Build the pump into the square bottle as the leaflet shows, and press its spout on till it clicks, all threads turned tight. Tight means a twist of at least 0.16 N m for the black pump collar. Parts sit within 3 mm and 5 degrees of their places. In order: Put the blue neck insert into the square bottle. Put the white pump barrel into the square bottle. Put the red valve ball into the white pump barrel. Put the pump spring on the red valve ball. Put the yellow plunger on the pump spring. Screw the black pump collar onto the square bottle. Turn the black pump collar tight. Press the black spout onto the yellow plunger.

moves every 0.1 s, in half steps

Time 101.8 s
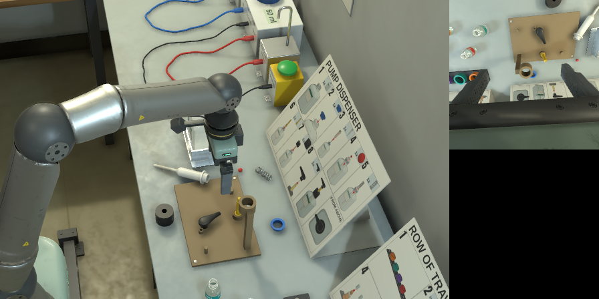C549 R501813505500600500478500598110e427732456

hold
B500504500
B500514500
B500528500
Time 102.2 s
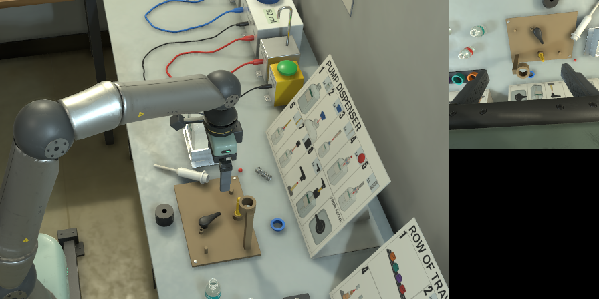C549 R500813508500600500478500598110e427732459

B500541499
B500550499
B500556499
B500559500
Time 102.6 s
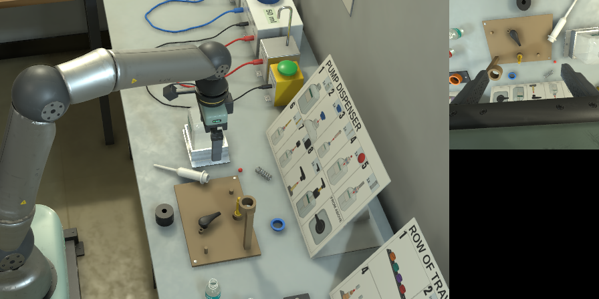C549 R495813531500600500478500598110e422732479

B500559500
B500554499
B500546499
B500536499
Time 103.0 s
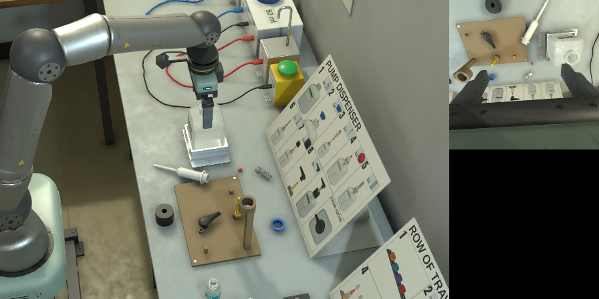C549 R490813553500600500479500598110e417732503

B499524500
B499511500
hold
hold
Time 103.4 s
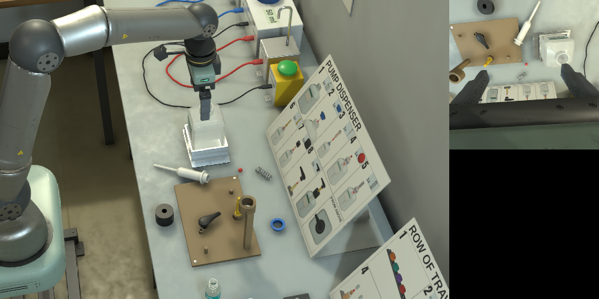C549 R489813557500600500479500598110e415732509

hold
hold
hold
R507498488499500508500
R515498471496500516500
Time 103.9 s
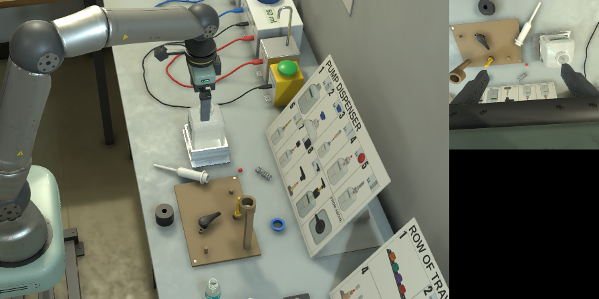C549 R489813556497600500479500598110e417732509

R523498457494498521500
R525494450495498526500
R529494447493498529500
R529496447493498529500
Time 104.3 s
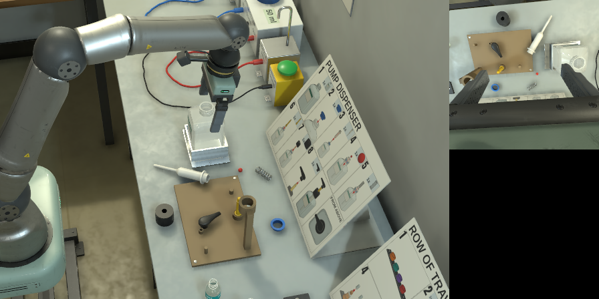C549 R495811546478598495477500597110e428737510

R523496455495498524500
R517496466496498518500
R509498482496500509500
hold
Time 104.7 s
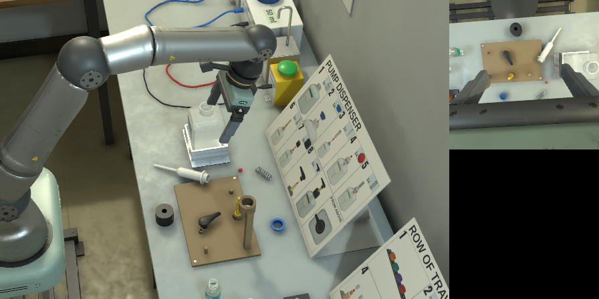C549 R499811538465593492476500597110e436742510

R498500499
R500500500500500500500
R503502499500500500496
R513518494501504496500
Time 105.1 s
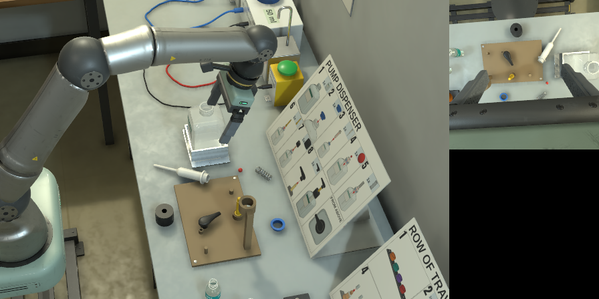C549 R499811538465593492477500597108e436742510

R528536487500510494491
R544552480501514492500
R554564475502518488492
R559570473503520486500
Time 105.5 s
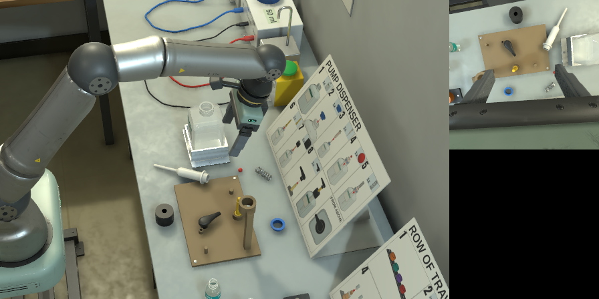C549 R508822534471596496487500599091e441745509

R560572471501520485493
R563574470499520485500
R561574469499520485492
R560574471499520485500
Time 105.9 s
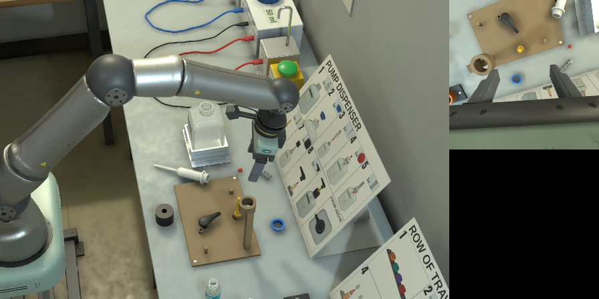C549 R522838527481598500503501600076e449752508

R557576472499520485493
R555580474499520485500
R550582476499520485493
R539580481497518484500
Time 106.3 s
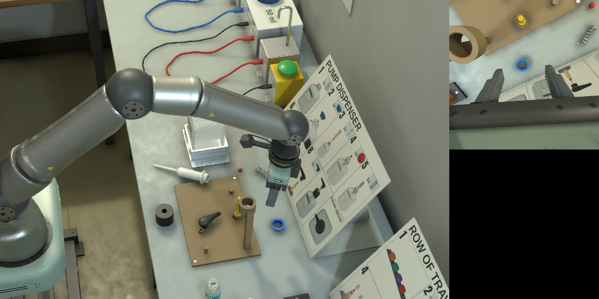C549 R534856522491600502518500598062e457760508

R529578485497516486497
R518564492497514490500
R510546497498510493500
R502522501
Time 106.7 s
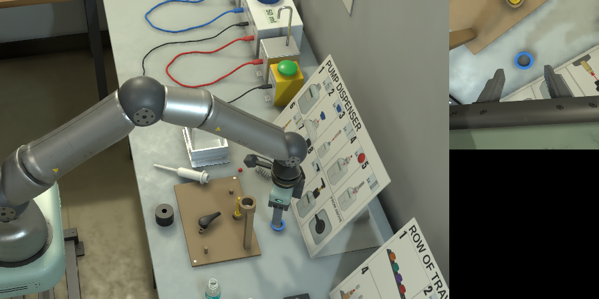C549 R538870519499600500528500596059e462766509

R500506500
hold
hold
R500516500
R498532499
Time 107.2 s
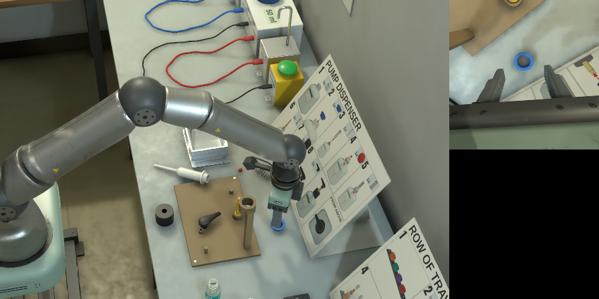C549 R538872519500600500529500596059e462766510

R498538499500502500500
R500534500
R500532500
R500526500
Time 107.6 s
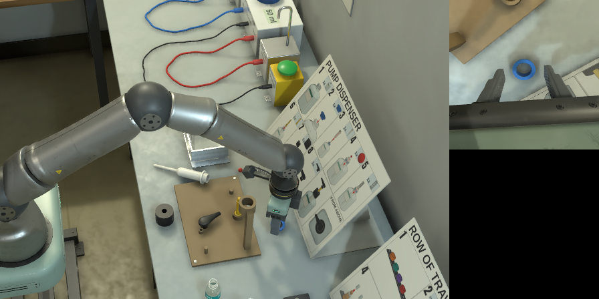C549 R538880519500600500529500596059e465770510

R500514500
hold
hold
R500500500500500500460
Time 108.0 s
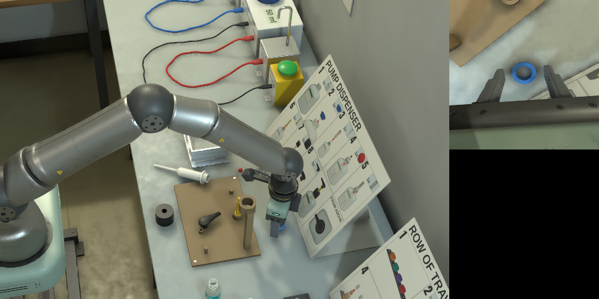C549 R538882519500600500529500596059e465771510

R500500500500500500460
R500500500500500500462
hold
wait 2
R497478503
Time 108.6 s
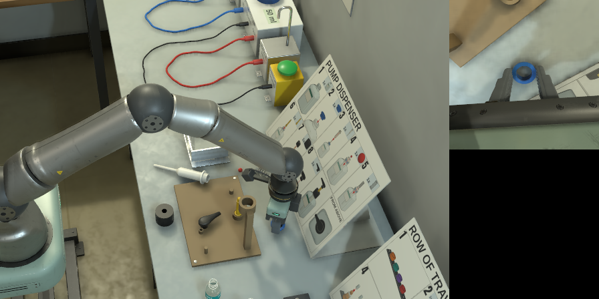C549 R538882519500600500529500596035e465771510

R494456511499500497500
R480446531
R464446551499500497500
R458446561499500497500
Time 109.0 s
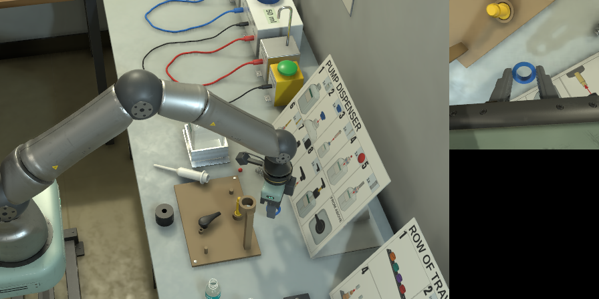C549 R534871526502600500529500596035e458762513

R454450566499500497500
R452456570499500497500
R451458573498500495500
R451460573
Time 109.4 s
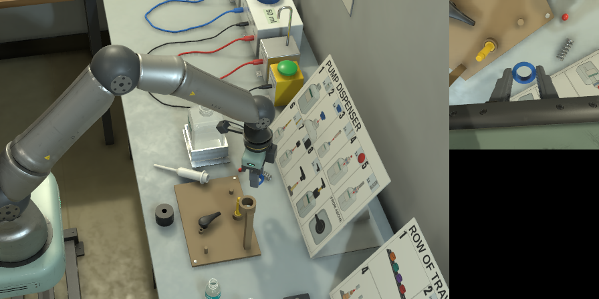C549 R523861541505600498530500596035e447753520

R450460571499500497500
R451460569499500497500
R452458572500500496500
R451460573500500496500
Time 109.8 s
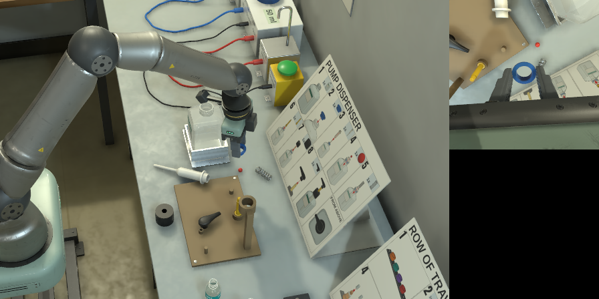C549 R512852557508600498530500596035e436747526

R450460571499500497500
R450460571499500497500
R452460572500500496500
R452464570497498497500
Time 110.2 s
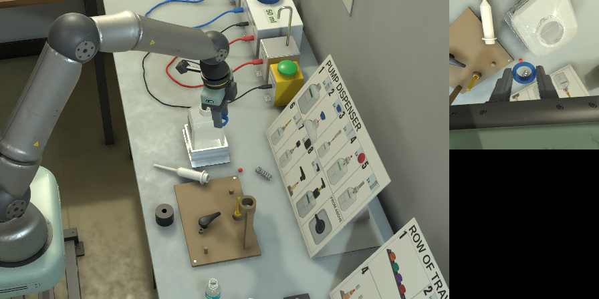C549 R501843573511599497530500595035e427743530

R456470565499498497500
R466482549499500497500
R477492534
R489498519
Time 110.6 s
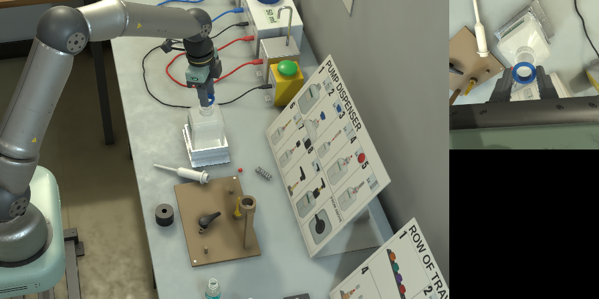C549 R493838584513599495529501596035e422743534

hold
hold
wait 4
R501500498
hold
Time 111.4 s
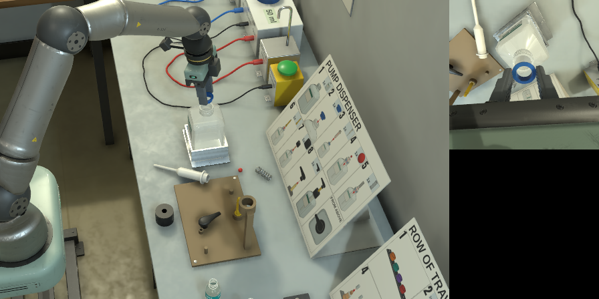C549 R493838585513599496529500596035e422743534

hold
hold
R501516498501500503500
R501530498503500503500
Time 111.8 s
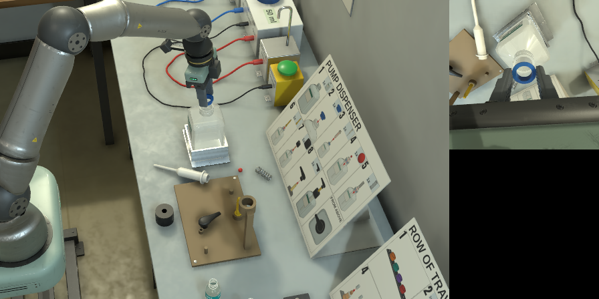C549 R493841585512599496529500596035e423743534

R503526499
R501512498
R498506499
R497504501
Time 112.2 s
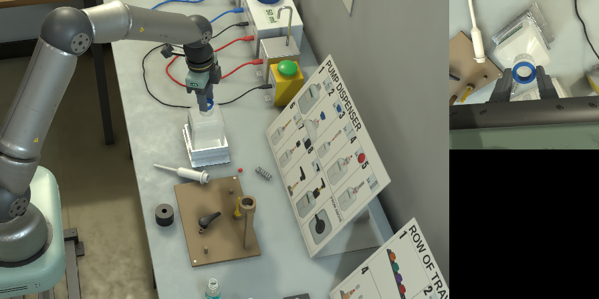C549 R493843585512599497529500596035e424744535

R497502501
R496502500499500502500
R497504501500500504500
R500506500504500508500
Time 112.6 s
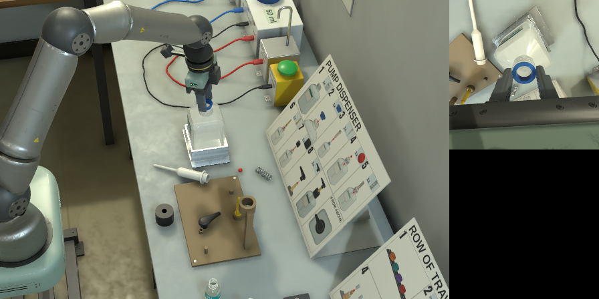C549 R492844585509600497529500596035e424744535

R503508499504500512500
R503508499504500517500
R503508499505500515500
R503506499505500510500
